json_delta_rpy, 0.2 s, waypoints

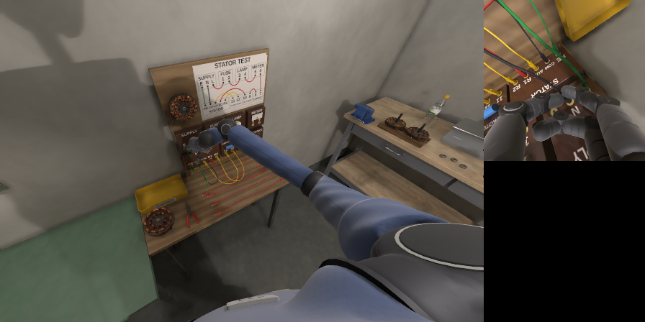R 910 -36 278, 68 21 -70, 22 86 47, 0, tips 0 -13 168, 15 3 172, -15 -25 120. Base. Head -20 45. Camera 134 -33 930, 66 -23 -72, -34 -94 0

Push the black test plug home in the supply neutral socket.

{"arm": {"position": {"x": -0.4, "y": -0.3, "z": 0.2}, "thumb": {"thumb_x": 0.0, "thumb_y": 9.5, "thumb_z": -5.8}, "index": {"index_x": 0.0, "index_y": -16.6, "index_z": -10.3}, "middle": {"middle_x": 0.0, "middle_y": -0.2, "middle_z": 0.4}}}
